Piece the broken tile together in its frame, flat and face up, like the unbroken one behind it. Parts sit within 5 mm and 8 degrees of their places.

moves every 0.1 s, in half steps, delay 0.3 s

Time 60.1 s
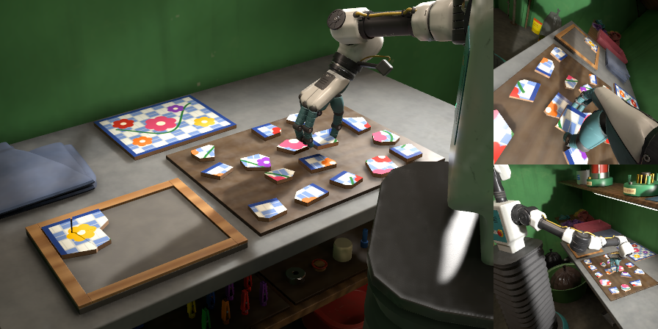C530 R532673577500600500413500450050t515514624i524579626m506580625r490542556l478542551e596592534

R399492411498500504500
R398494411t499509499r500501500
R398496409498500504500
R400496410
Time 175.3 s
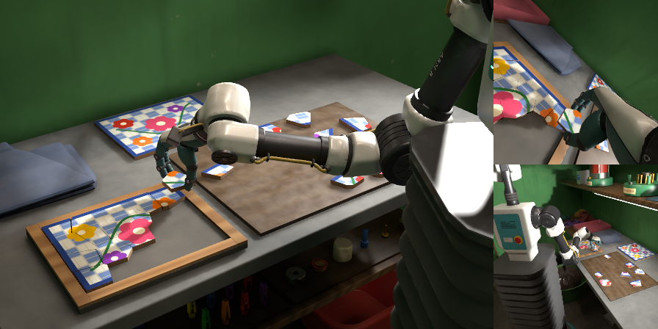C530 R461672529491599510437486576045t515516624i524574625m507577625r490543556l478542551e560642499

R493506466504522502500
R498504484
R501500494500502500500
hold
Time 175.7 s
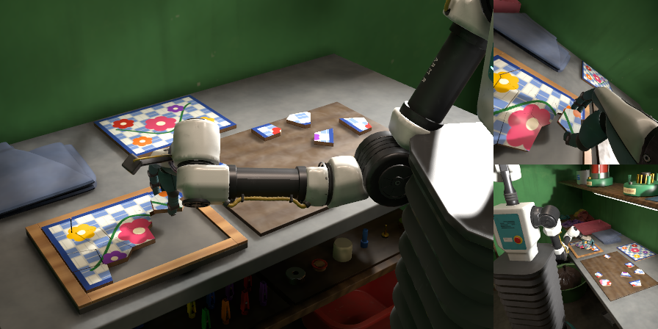C530 R458674517493598516460482590045t515516624i524574625m507577625r490543556l478542551e552639484

hold
hold
R503502497
R505508498
R505514498502500501500
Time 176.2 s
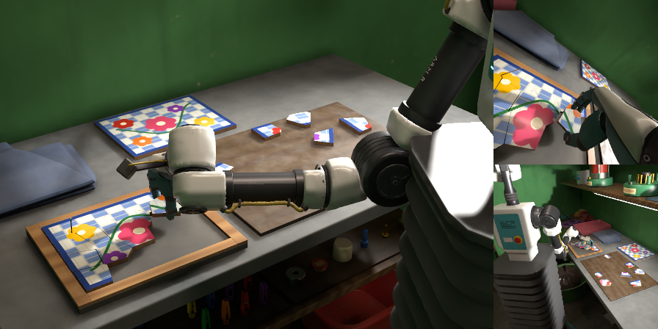C530 R458675516493598516461483590045t515516624i524574625m507577625r490543556l478542551e551638484

R503514499
R503512499
R503506499
R503502499
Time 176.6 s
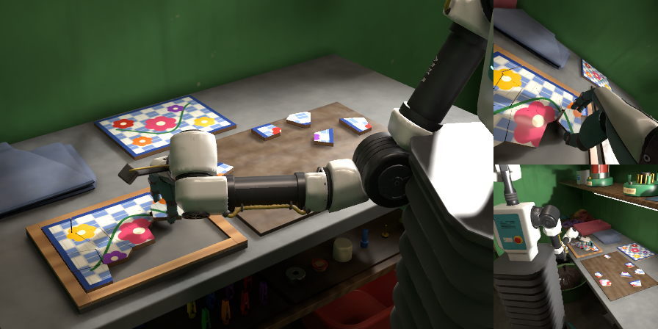C530 R458678516493598517461482590045t515516624i524574625m507577625r490543556l478542551e552639484

R500498500
R499498502
R497496501
hold
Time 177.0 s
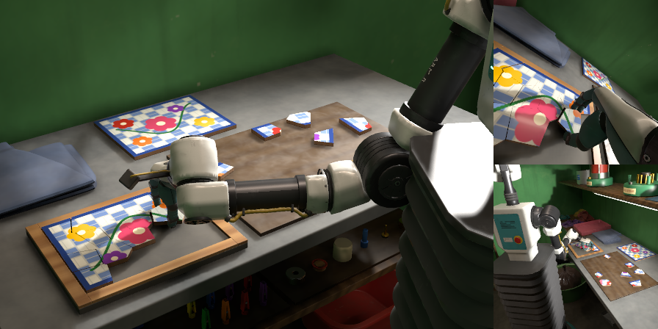C530 R458679517493598517461482590045t515516624i524574625m507577625r490543556l478542551e552639484

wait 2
Rt500505500i500499500m500497500
R503498499t500499500i500499500m500499500
Rt500498500i500502500m500502500
Rt500496500i500504500m500504500
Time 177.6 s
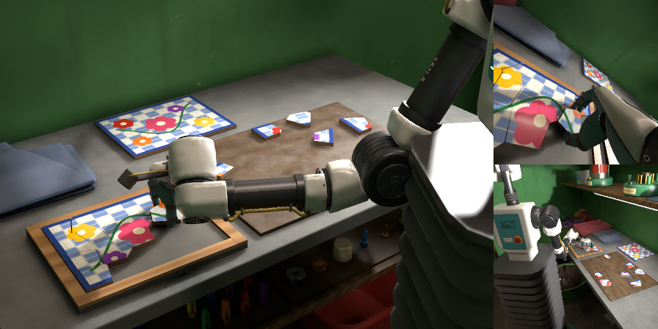C530 R458679517493598517461482590045t515516624i524574625m507577625r490543556l478542551e551639484

R501498498t500495500i500508500m500506500r500499502l500499501
Rt500494500i500506500m500503500r500496503l501498505
Rr500499505l500499503
Rt500495500r500499504l501498506
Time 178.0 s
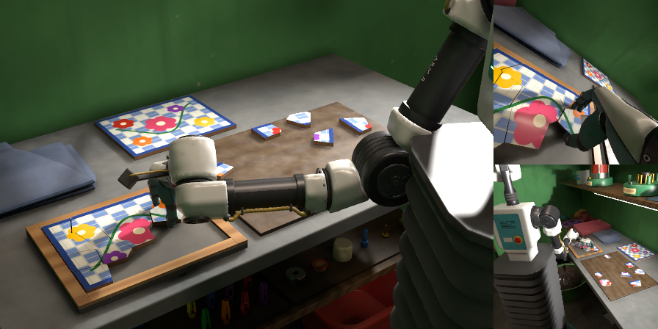C530 R458679517493598517461482590051t515514624i524579625m507581626r490543556l478542551e551639484

Rr500501505
Rr500499505
R503498499l500500502
R503494499r500500502
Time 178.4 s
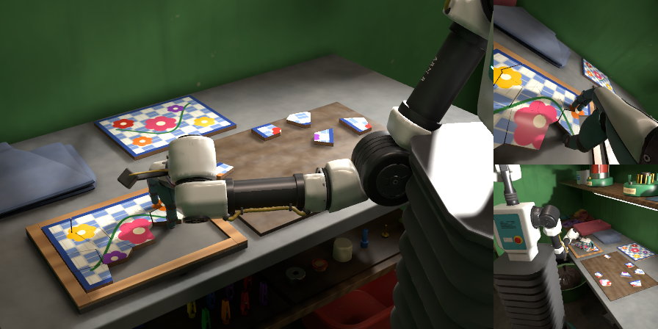C530 R458679517493598517461482590056t515511624i524582625m507583626r490541561l479540556e551639484

R503486497r500500501
R502474496t499500500
R500464500493500497500t500502500
R499460502480500491500t500503500
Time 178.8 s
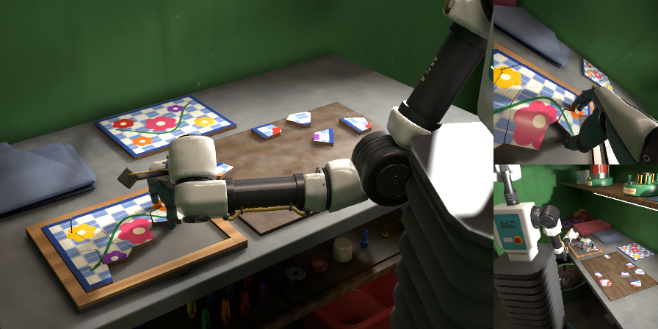C530 R458679517493598517461482590059t515509624i524582625m507583626r490540565l479539559e551639484

R499466502477500492500
hold
hold
hold
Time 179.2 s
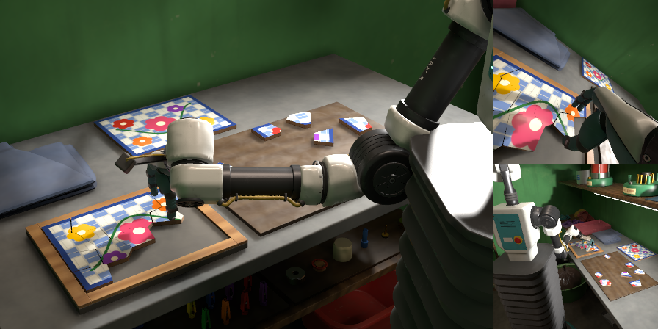C530 R458672517497600506461493592057t515511624i524582625m507583626r490540566l479539559e548637487

R507490510500484500500t500498500i500502500m500502500
R514486524498466499500
R522488538498446499500i500502500
R527492547498434499500
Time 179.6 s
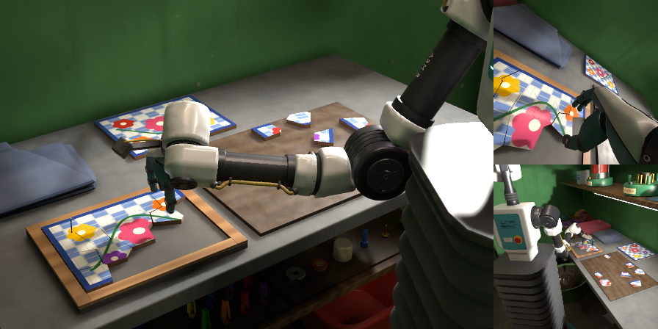C530 R458671517498600505460495591057t515511624i524582625m507583626r490540566l479539559e549638488

R528494550500428500500
R528494550500426500500
R527496547498428499500
R527496547499428497500
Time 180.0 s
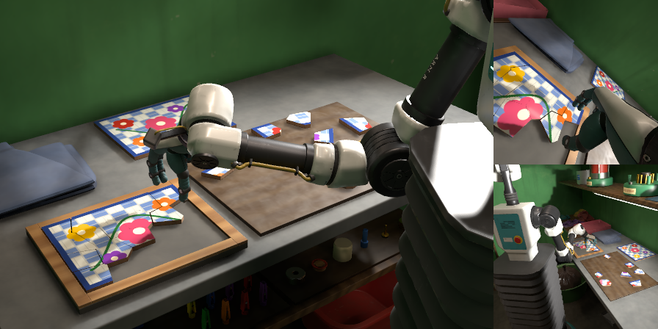C530 R462670527497600502422496563060t515509624i524585625m507584626r490540566l479539559e561642504

R525498546499428497500
R524500544498432499500
R524500544498434499500
R524500544499434497500
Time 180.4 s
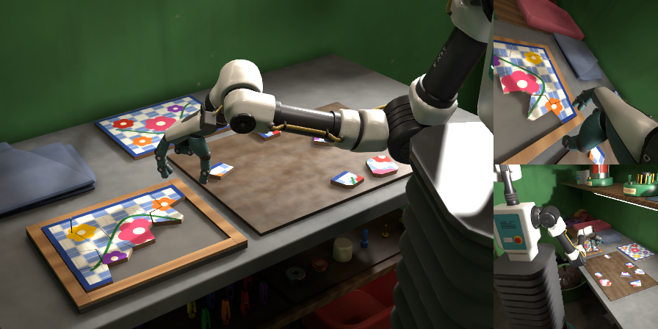C530 R467670536497600501402497521060t515509624i524585625m507584626r490540566l479539559e572636531

R523502543499438497500
R521502542501442498500
R520502539500444500500
R519502537498446499500
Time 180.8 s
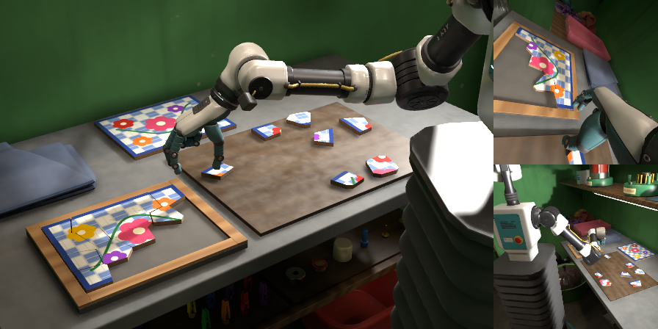C530 R472670545499600500404498473060t515509624i524585625m507584626r490540566l479539559e576621552

R519502535498446499500
R519504535501444498500
R517504530501450498500
R515506524500456500500
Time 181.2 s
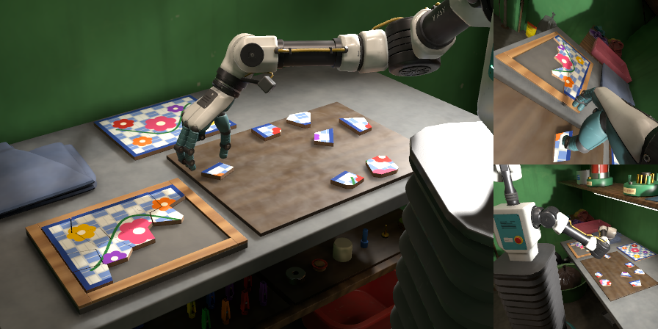C530 R476672554499600499422499438060t515509624i524585625m507584626r490540566l479539559e571613558

R512506516500470500500
R509506510503480499500
R505502504503490499500
hold
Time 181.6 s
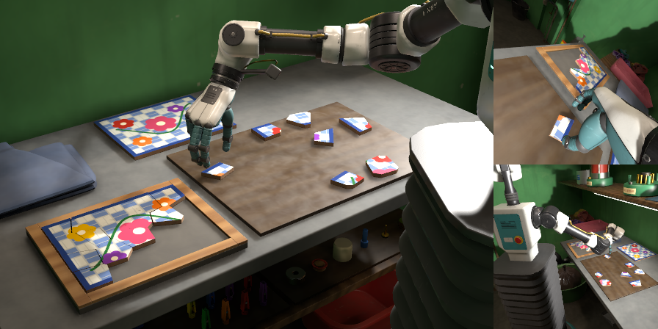C530 R479673561500600499447499415060t515509624i524585625m507584626r490540566l479539559e563613555

R502498496500500500500
hold
hold
R503516497
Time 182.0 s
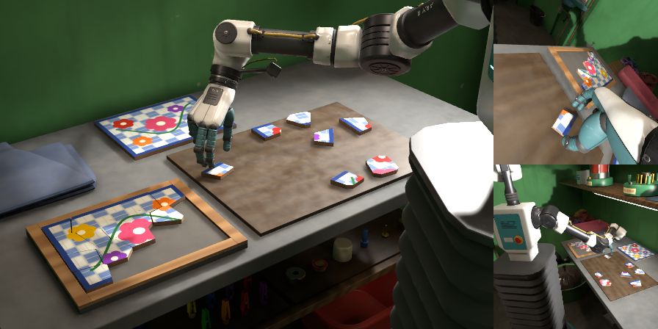C530 R480674562500600500453500412060t515509624i524585625m507584626r490540566l479539559e561613554

R503536497
R503538497
R501524498
R501510498
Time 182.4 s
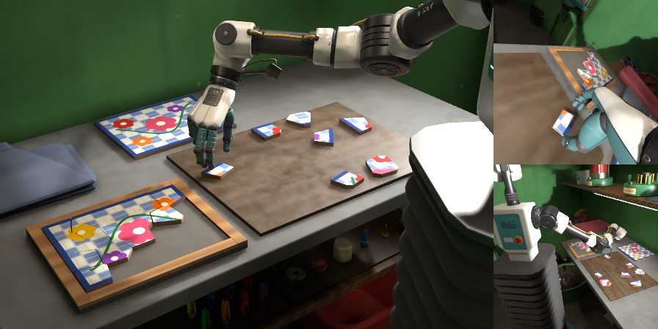C530 R480677562500600500453500412060t515509624i524585625m507584626r490540566l479539559e560615552

hold
hold
hold
hold
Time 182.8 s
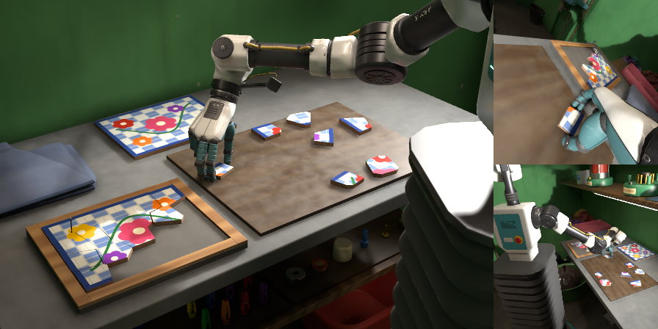C530 R480682562500600500453500412060t515509624i524585625m507584626r490540566l479539559e558616551

Rt500512500i500488500m500488500
hold
Rt500511500i500488500m500487500
Rt500501500i500501500m499499499
Rt501507498i499500499m499498498r500500498l500500499
Rt501510498i499499499m499498498r500500497l501500497
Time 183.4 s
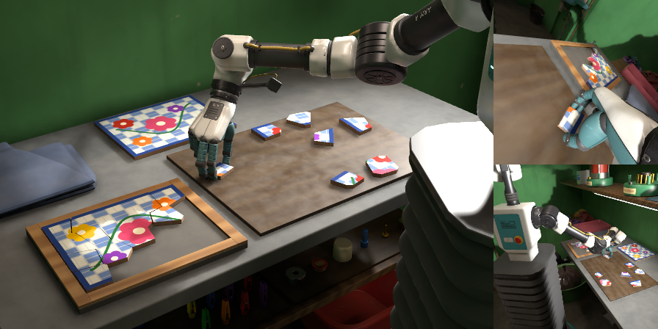C530 R480682562500600500453500412047t515515625i524575626m507577626r490540566l479539559e558616551

R502496496m500496499
R502490496i500495499m500494499r500500497l501501497
R501482498t500508499r500500497
R503472499l500500498
